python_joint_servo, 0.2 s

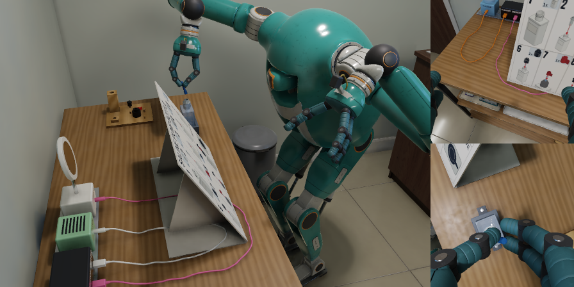R joints 118 77 -67 128 94 -78 113, 460 -122 992, 32 22 -92, 81 -56 15, 0, tips 0 -10 145, 12 6 146, -12 7 147. L joints 7 68 68 141 -102 94 -60, 393 434 1056, 79 4 -61, 3 -100 -3, 126, tips 0 75 145, 12 -74 147, -12 -74 147. Torso joints 389. Base. Camera 932 1006 1542, -39 -74 -55, -88 47 -2
right.servo_j([2.059, 1.349, -1.168, 2.236, 1.647, -1.354, 1.979])
right.gripper.move(0.000)
right.move_thumb(0.000, -0.010, 0.145)
right.move_index(0.012, 0.006, 0.146)
right.move_middle(-0.012, 0.007, 0.147)
left.servo_j([0.120, 1.195, 1.180, 2.454, -1.781, 1.636, -1.043])
left.gripper.move(0.126)
left.move_thumb(0.000, 0.075, 0.145)
left.move_index(0.012, -0.074, 0.147)
left.move_middle(-0.012, -0.074, 0.147)
torso.move(0.389)
base.move(0.000, 0.000, 0.000)

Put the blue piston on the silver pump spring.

right.servo_j([2.041, 1.347, -1.188, 2.252, 1.619, -1.327, 1.998])
right.move_thumb(0.000, -0.009, 0.145)
right.move_middle(-0.012, 0.004, 0.146)
